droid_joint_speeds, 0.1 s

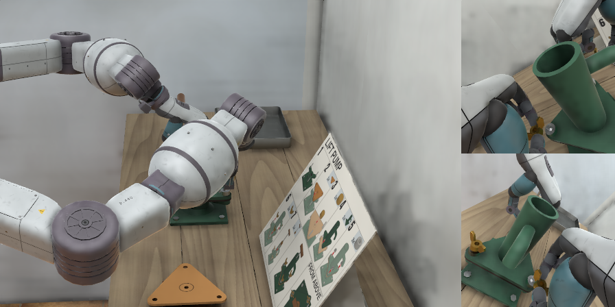R joints 110 27 -66 82 97 -73 -38, 813 35 109, 1 4 -100, 4 100 4, 5, tips 24 38 133, 27 73 135, 9 55 86. L joints 112 53 -74 122 47 -89 74, 732 184 106, 4 2 -100, -99 -15 -4, 4, tips 24 -37 134, 27 -70 136, 9 -54 81. Torso joints 283. Base. Camera 671 -1567 944, 8 90 -43, 100 -9 1

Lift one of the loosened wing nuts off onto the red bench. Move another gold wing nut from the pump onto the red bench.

[-0.11, 0.28, -0.12, 0.07, 0.11, 0.14, -0.26, 0.99, 0.000, 0.000, 0.000, 0.000, 0.000, 0.000, 0.000, 0.000, -0.014, -0.25, 0.27, -0.09, 0.28, -0.23, 0.16, 0.13, 1.00, 0.000, 0.000, 0.000, 0.000, 0.000, 0.000, 0.000, 0.000, 0.000, -0.003, 0.000, 0.000, 0.00]
